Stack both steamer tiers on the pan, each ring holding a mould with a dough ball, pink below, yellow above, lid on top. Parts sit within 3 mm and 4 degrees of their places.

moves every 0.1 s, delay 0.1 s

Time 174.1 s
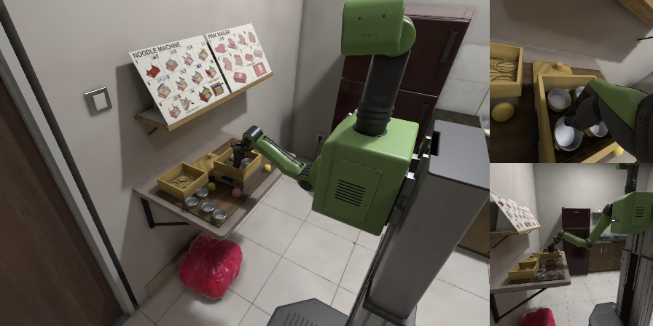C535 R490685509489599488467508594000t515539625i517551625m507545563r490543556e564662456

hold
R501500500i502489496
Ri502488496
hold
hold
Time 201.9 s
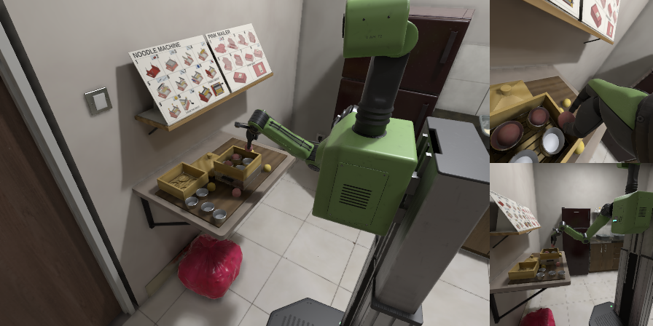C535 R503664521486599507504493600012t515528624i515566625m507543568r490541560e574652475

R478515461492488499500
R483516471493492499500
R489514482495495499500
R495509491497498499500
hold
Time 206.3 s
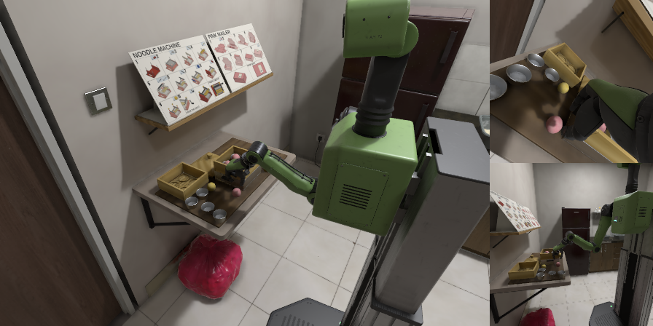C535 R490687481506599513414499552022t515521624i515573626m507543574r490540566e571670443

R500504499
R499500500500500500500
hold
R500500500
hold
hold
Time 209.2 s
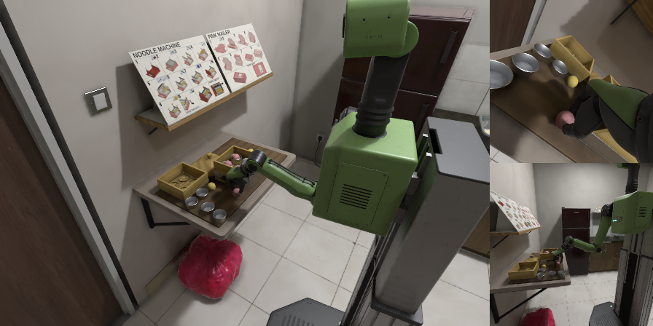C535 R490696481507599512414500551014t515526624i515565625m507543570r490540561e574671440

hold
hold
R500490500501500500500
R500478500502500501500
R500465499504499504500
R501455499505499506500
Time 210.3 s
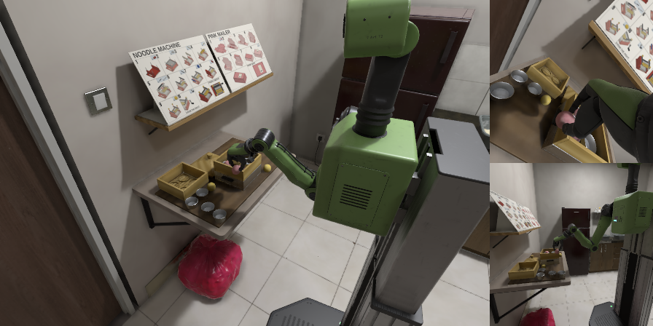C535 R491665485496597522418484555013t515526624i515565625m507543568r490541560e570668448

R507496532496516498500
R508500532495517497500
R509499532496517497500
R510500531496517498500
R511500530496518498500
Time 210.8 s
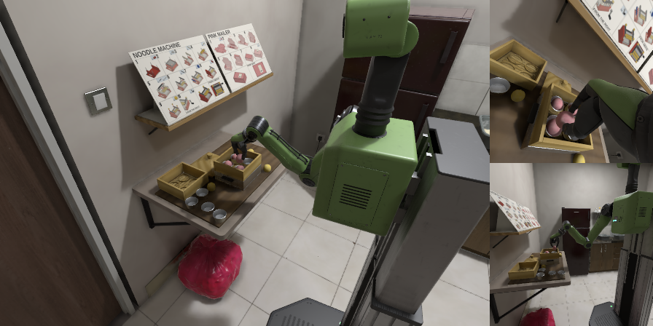C535 R495663501506599514438492578013t515527624i515565625m507543568r490541560e566661462

R512500530497518498500
R513501529497517498500
R513507527497516498500
R511514523496515497500
R507519515495510497500
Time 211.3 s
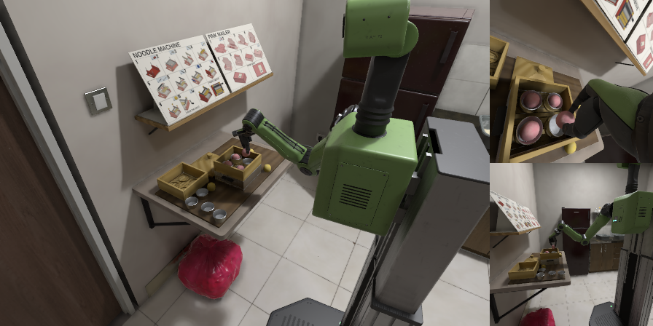C535 R501666516513599504466501594013t515527624i515565625m507543568r490541560e565654471

R503520507496505497500
R501513502
hold
hold
hold
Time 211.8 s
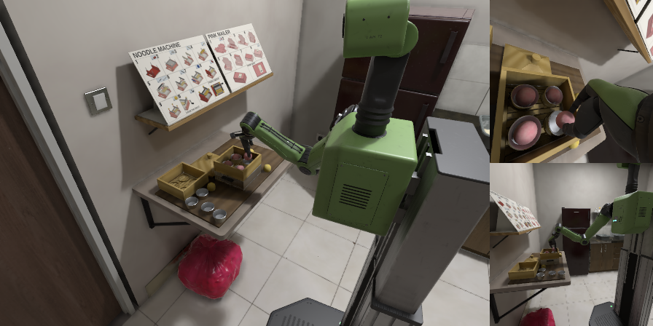C535 R503672519516599498473506596013t515527624i515565625m507543568r490541560e565654472

hold
R500505500502498501500
R501509500503497502500
R501512500502497502500
R500513500502497501500
R500514500501498501500
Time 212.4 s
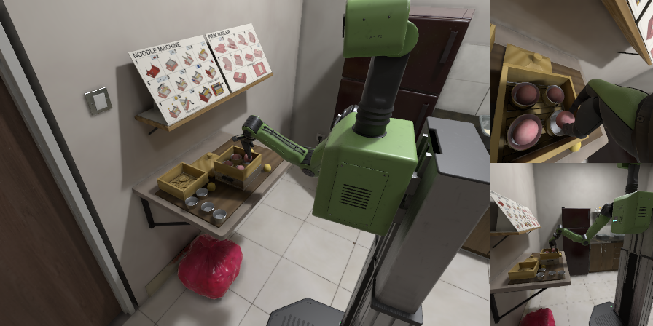C535 R503676519514599502470503595013t515527624i515565625m507543568r490541560e568655471

R500511500
R500506499
R500502499
R500500500500500500500
hold
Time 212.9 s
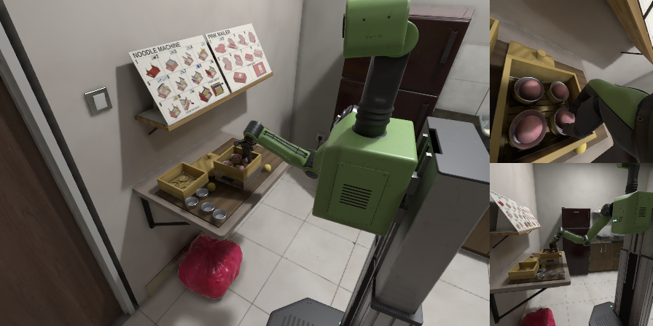C535 R503681519513599502468502595013t515527624i515565625m507543568r490541560e570657469

hold
Rt500503500i500497500
R500499500t500499500i500499500
R499498500t500498500i500501500
R499497500t500497500i500503500
R500490499t500497500i500505500
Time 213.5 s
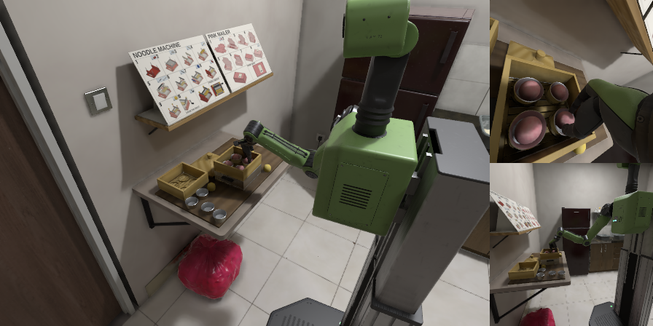C535 R503680519513599502468502595015t515525625i515566626m507543568r490541560e570656469

R500483499501500499500t500496500i500506500m500500502r500500502
R500479500t500497500r500499504
R500479500501501499500m500500502r500499504
R500487500m500500504r500499503
Rr500500502
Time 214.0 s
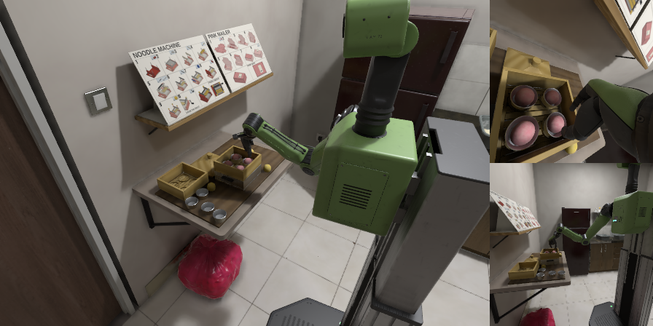C535 R503671519514599504468501595022t515521625i515572626m507543570r490540564e568654472

R500499500
Rr500500501
R500500499
hold
Rm499500501
R500500500
hold
Rt500497501i500505501m500500504r500500501
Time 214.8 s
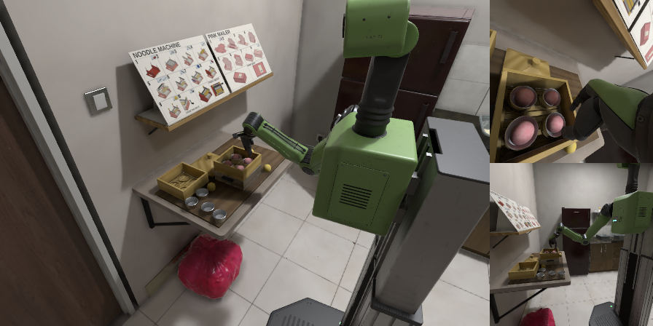C535 R503671519514599504469501595022t515521625i515573626m506543574r490540566e567654472

Rt500487502i501516502m499505522r500498513
Rt500476500i503525500m498527543r498511539
Rt500473497i503525497m498552544r497547553
Rt500480497i502516497m499552527r497564540
Ri503509498m500537508r500548516
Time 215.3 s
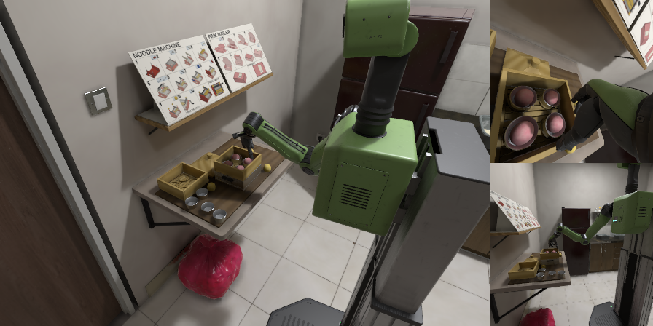C535 R503671519514599504469501595080t515495624i518600625m504579623r487566617e567654472

Rm500518500r501525500
Rr500511498
R499499499t500508501i501496501m500496499r500500498
R496494497501498501500t500516501i500488501m500489499r500490499
R491489495502495502500i500487501m500488500r500489500
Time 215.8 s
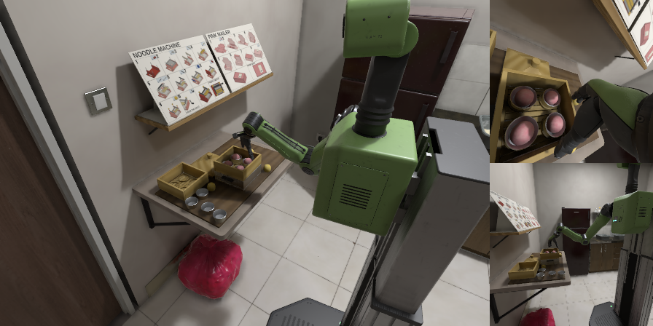C535 R503670519514599504468501595095t515493624i521603625m504602625r488602622e567654472

R483490490502490502500t500512500i500488500m500487500r500488500
R476493486502486502500t500513500i500488500m500487500r500488500
R471496483501485502500t500514500i500488500m500488500r500488500
R469499482501484503500t500513500i500488500m500488500r500488500
R468500482502483503500t500510500i500488500m500488500r500488500
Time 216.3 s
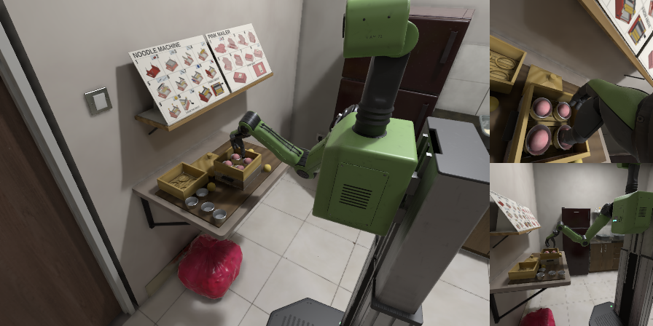C535 R491666513508599509448496585052t515515624i521582625m504582625r488582622e562656468

R468501481502483503500t500509500i500488500m500488500r500488500
R467502480503483503500t501501500i500498500m500499500r500494500
R466502480503484503500t501504499i500498499m500499500r500496500
R466501480504484503500t500499500i500499500r500498500
R465502480504484503500t500504500i500495500m500497500
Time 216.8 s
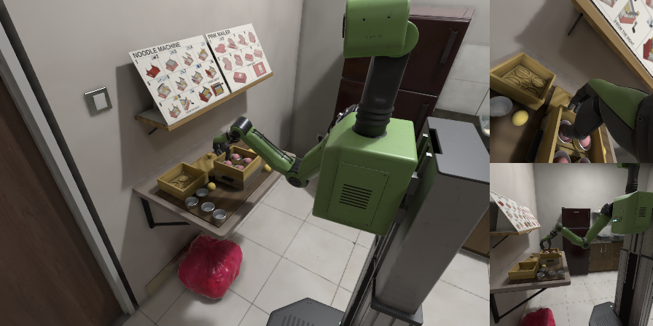C535 R473667503500599516425489565033t515524624i521571625m504572625r488570622e552659459

R465502479505484503500t500503500i500496500
R465503479506484503500t500501500i501500500m500499500
R464507478506485503500t500504499i500498500m500498500
R464513478505485503500t500499500i500500501
R468523481504488501500i500499500
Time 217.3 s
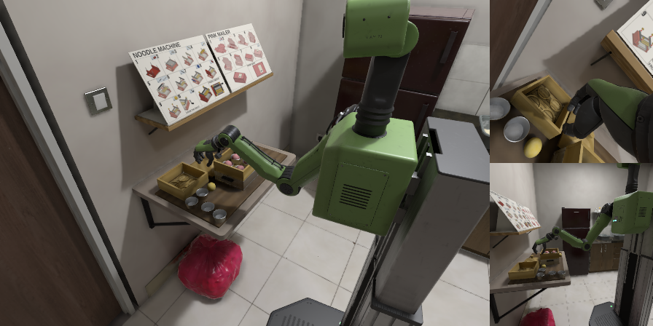C535 R453669492489596524410480538026t515528624i521567625m504569625r488568622e542659449

R476531486502491499500i500501500
R486530492501495498500
R494523497500498498500
R499512498499499498500
R500504499
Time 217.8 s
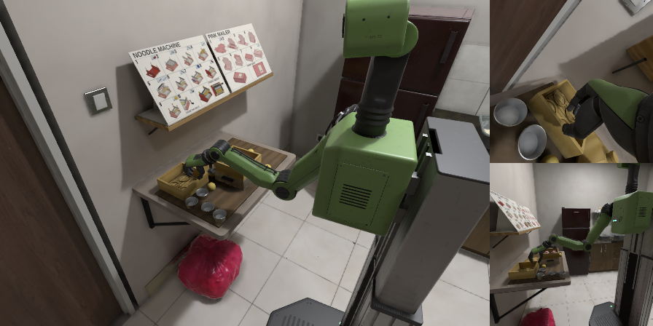C535 R444683487488596525405482526027t515526624i521568626m504568625r488568622e538659442

R500500499500500500500
hold
hold
hold
R500507500
R500515500
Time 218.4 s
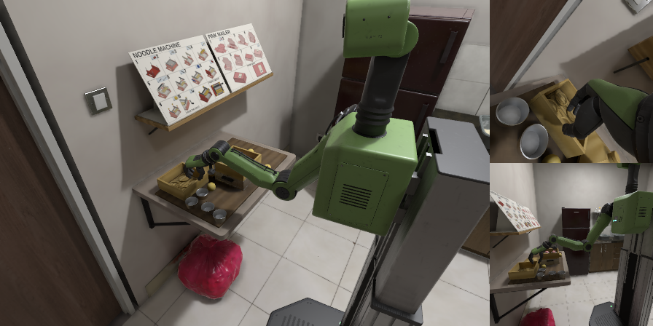C535 R444683487488596525405482526027t515526624i521568626m504568625r488568622e538659442

R500520500499501500500
R499520500
R500517500
R500513500
R500507500
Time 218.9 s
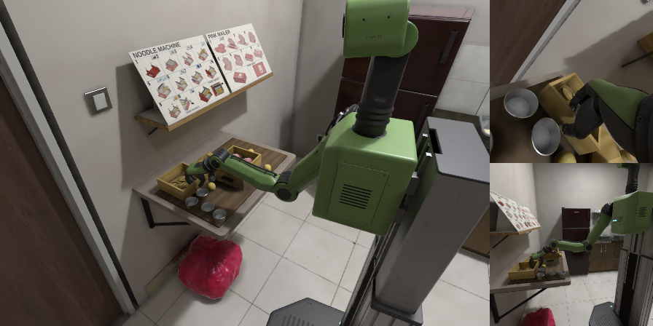C535 R444693487489596524405482527027t515526624i521568626m504568625r488568622e539660441

hold
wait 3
Rt500504500i500494500m500495500r500495500
hold
Rt500504500i500494500m500495500r500495500
Rt500504500i500494500m500495500r500495500
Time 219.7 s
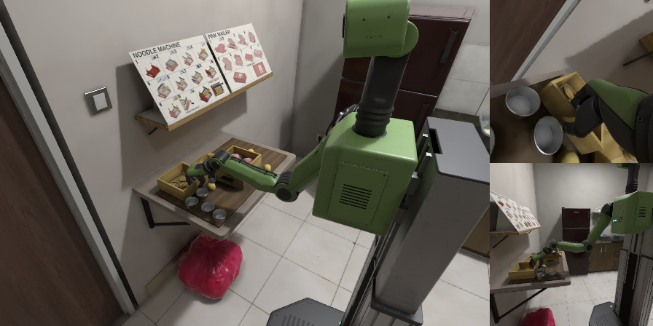C535 R444694487489596524405482527019t515529624i521563626m504564625r488564622e539660441

Ri500494500m500495500r500495500
Rt500503500i500494500m500495500r500495500
Rt500504500i500494499m500495500r500495500
Ri500499499m500495500r500495500
Rt500499500m500495500r500494500
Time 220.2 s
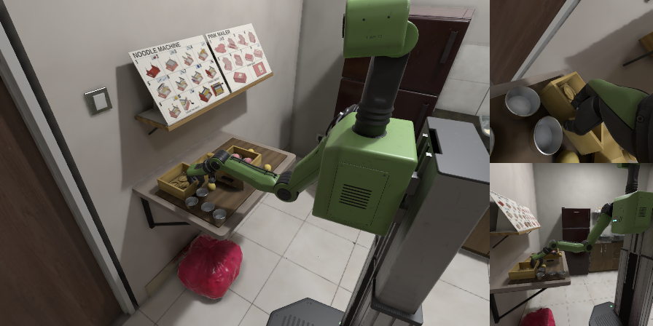C535 R444694487489596524405482527008t515533624i521556626m504556625r488557622e539660441

Rm500495500r500495500
Rt501514495i499490497m500497498r500496500
Rt503529488i499482493m500494496
Rt505539480i499477489m501491494
Rt504536481
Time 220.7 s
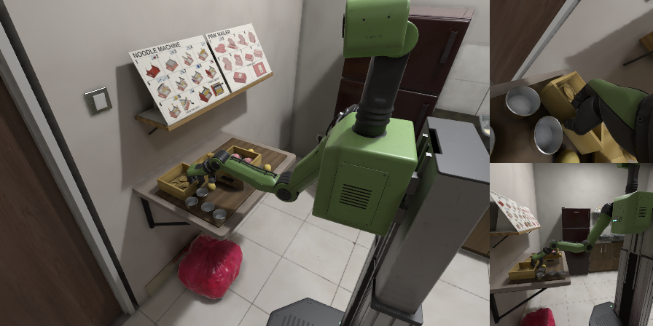C535 R444695487489596524405482527003t516536623i521556625m504552625r488550622e539660441

Ri498476488m501490494r500499500
Rm500489494r501493497
hold
Rr501495497
Rm501490494r501497498
hold
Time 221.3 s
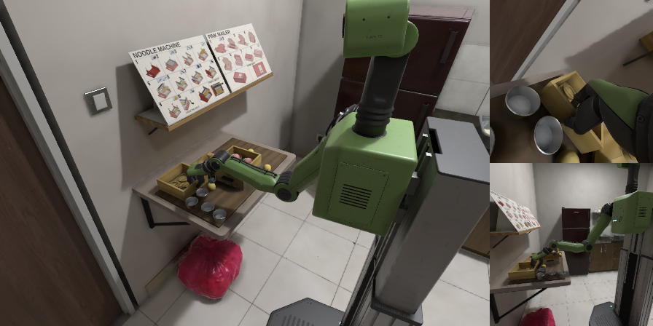C535 R444695487489596524405482527002t517537623i522556625m503552624r488549622e539660441

Rt504535482r501495498
hold
hold
Rt503535482
Rt502535482
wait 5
R501491499
R503483498
R508479494501499501500
R514477490
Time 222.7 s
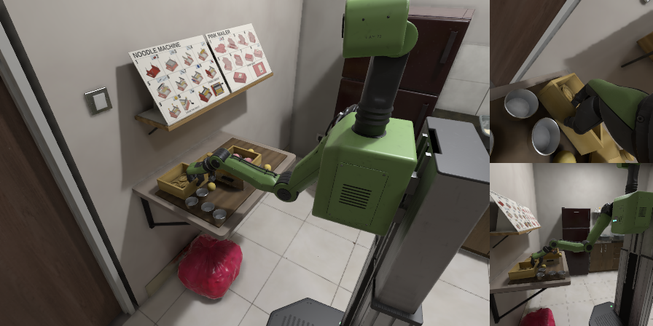C535 R444691487489596524405482527002t517537623i522556625m503552624r488549622e539660441

R519477486502498502500
R521478484
R523479483502498502500
R523478483
R525477482501498502500
